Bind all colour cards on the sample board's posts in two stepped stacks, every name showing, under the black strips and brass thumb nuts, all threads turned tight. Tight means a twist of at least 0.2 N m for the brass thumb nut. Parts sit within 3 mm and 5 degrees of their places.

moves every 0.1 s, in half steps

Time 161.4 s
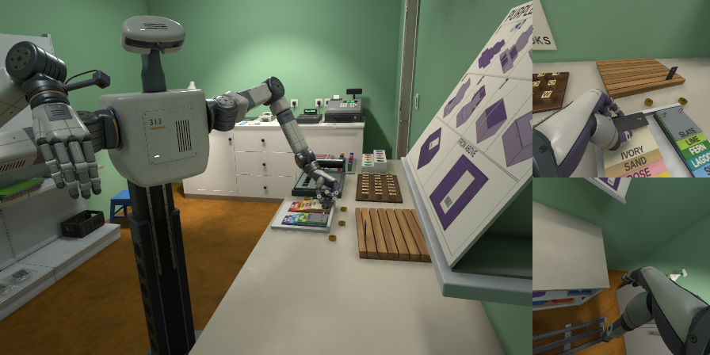C517 R419545397500600500564500423096t515488623i521606624m504606625r487607622l472604602e334542413 L556629575485574435404503526016t516474624i515432625m507455563r490457556l478458551e505525632

Lt500502500i500498500
Lt500505500i500496500
Lt499510501i500491500m500501503r500501502l500501501
Lt498511500m500501506r500501503l500501503
Lt497511500r500501507l501502506
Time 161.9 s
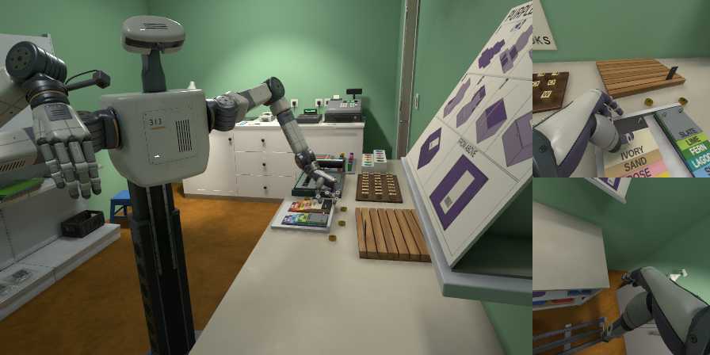C517 R419545397500600500564500423096t515488623i521606624m504606625r487607622l472604602e334542413 L556629575485574435404503526026t517480624i515423625m507456566r490459557l478459552e505525632

Lt496509500m500500506l500500504
Lt496508500m499500506r500501504l500500502
L499502502r500500502l500500502
Lt496505500r500500502
L499502502m500500501r500500502
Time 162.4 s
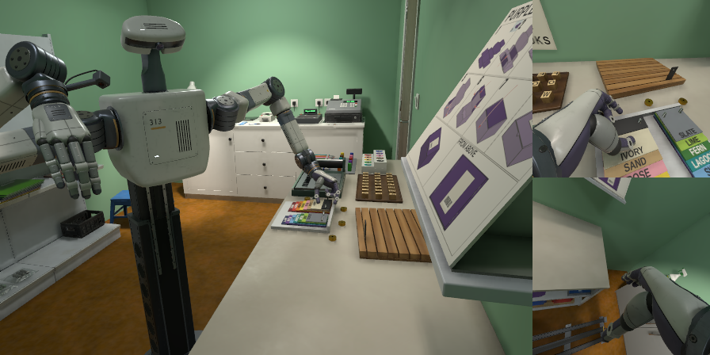C517 R419545397500600500564500423096t515488623i521606624m504606625r487607622l472604602e334542413 L556629575485574435404503526033t516487624i515422625m506457574r490460564l478460557e505525632

L499498502t495503500r500500502l501500502
L499490502
L500476500501502498500t496501500
L500454496502502497500t500498500l500501501
L502444475509510487500t502496500
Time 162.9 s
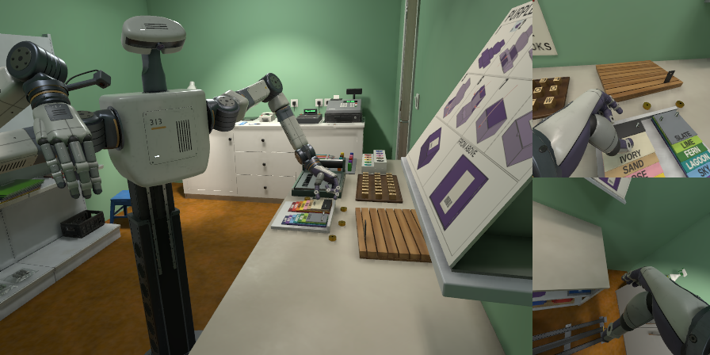C517 R420545397500600500564500423096t515488623i521606624m504606625r487607622l472604602e334542413 L556622574485576436404504527034t512488624i515422625m506457574r490460566l479461559e503522633

L506446447518524469500t503496500
L508456420525536457500
L509468411529540452500
L511480412531540451500
L509488411531540451500
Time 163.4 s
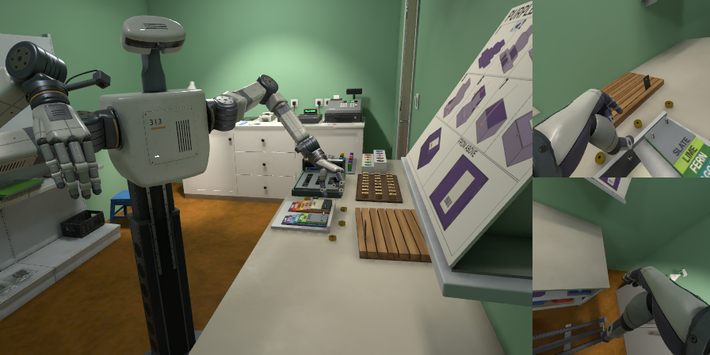C517 R419545397500600500564500423096t515488623i521606624m504606625r487607622l472604602e334542413 L559614555501591459424527560031t515485624i515422625m506457574r490460566l478461560e498523635

L508492410531540448500
L507498412530540450500
L508502413530540450500
L508506413531540451500
L507506414531540451500e562534459
